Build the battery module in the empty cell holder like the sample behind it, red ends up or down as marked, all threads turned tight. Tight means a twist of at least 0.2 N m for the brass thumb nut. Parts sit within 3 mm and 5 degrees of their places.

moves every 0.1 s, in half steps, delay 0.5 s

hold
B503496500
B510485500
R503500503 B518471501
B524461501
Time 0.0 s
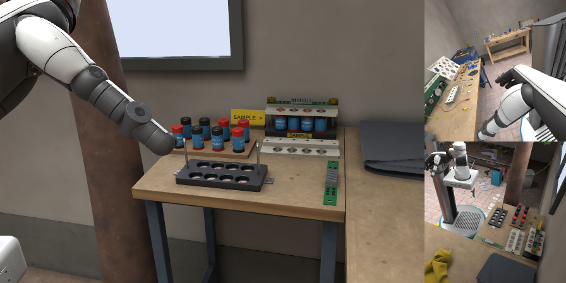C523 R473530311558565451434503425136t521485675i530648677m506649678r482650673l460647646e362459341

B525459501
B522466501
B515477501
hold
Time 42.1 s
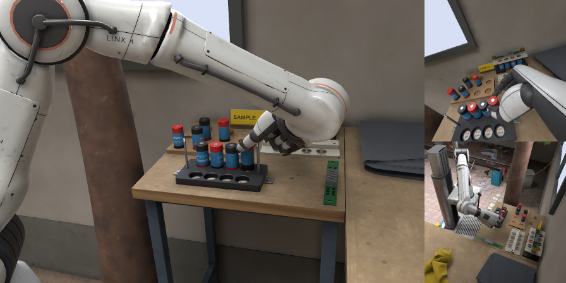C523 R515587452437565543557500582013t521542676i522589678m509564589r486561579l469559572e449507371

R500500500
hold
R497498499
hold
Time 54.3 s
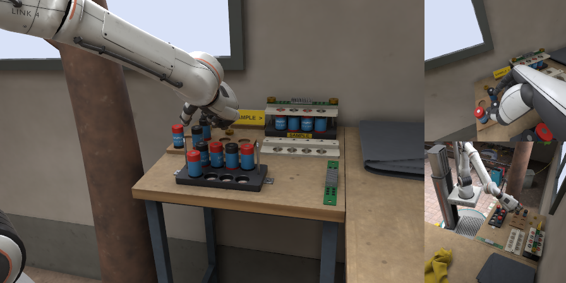C523 R483583489453569555576500565024t521535677i522598678m509562605r486557594l469556584e420497370

R497532499
R499524498
R499512498
hold
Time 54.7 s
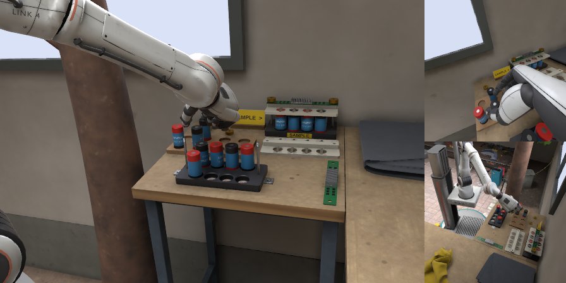C523 R483584489454569556577499564024t521535677i522598678m509562605r486557594l469556584e420497371

hold
Rt500503500i500496500
Rt500505500i500494500
Rt500505500i500494500
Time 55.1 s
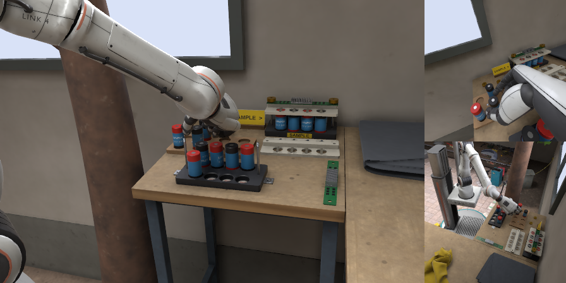C523 R483590489454569556577500564024t521535677i522598678m509562605r486557594l469556584e422497372

Rt500505500i500493500
Rt500504500i500493500
Rt500504500i500498499
Rt500504499i501494498m500500499
Rt501511497i502488496m500500496r500501497l501500497
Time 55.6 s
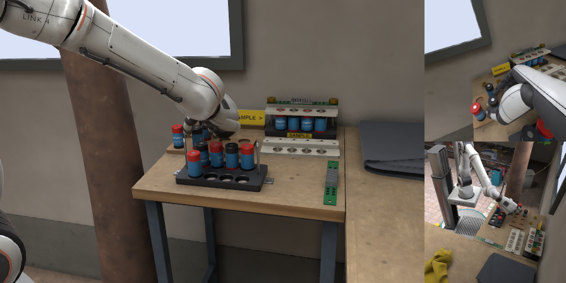C523 R483590489454569556577500564018t522538677i522594679m509562605r486557594l469556584e422497372

Rt501517495i503481495r500500496l501501496
Rt501519494i503481494m500500495r500500496
R499494498i503481494m500500495r500500496l501501496
R499478498r500500496
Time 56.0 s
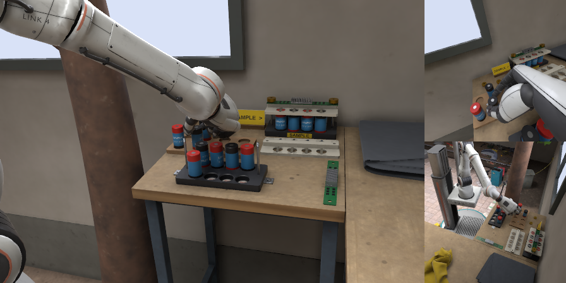C523 R483589489454569556577500564014t522541677i522591679m509562606r486557594l469556584e422497372

R499456498m500500496r500501496l501501497
R501432491m500500496r500501496l500501497
R503422478
R507426458t502519495m500500496r500501496l500501497
